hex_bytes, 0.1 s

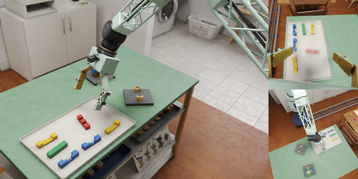R -159 739 961, -33 91 -25, -60 0 80, 176. Camera 890, 5 57 82, 100 -9 0

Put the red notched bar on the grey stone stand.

7E97FF86E8008008003A5
